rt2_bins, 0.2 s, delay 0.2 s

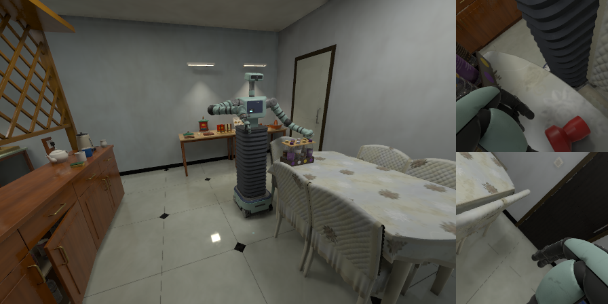R 467 -275 383, 0 0 -100, 100 0 0, 81, tips 13 -10 103, 18 89 104, 3 90 105. L 314 451 70, -20 23 -95, -4 97 24, 36, tips 12 -6 105, 13 -73 106, 5 -37 62. Base. Camera 1753 -873 675, -90 29 -31, 32 95 -4

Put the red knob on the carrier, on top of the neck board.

0 128 128 128 128 128 128 0 128 128 128 128 128 128 128 128 128 126 130 114 128 128 130 141 128 128 128 128 128 128 128 128 128 128 128 128
